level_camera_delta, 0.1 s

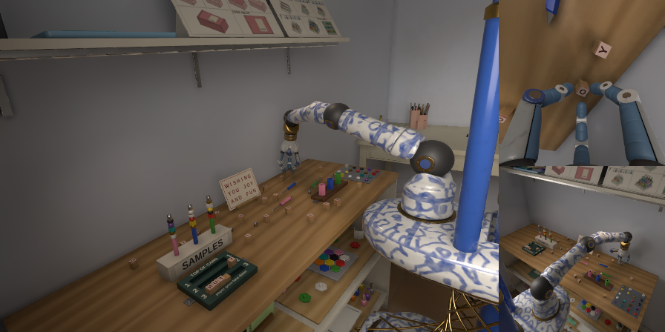R 151 502 1406, -9 99 7, -75 -11 65, 30, tips 0 -23 147, 20 12 146, -21 11 146. Base. Camera 546, -3 32 95, 100 9 0

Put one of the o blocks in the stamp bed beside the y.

R500510500500500500501t500500500i500500500m501500500
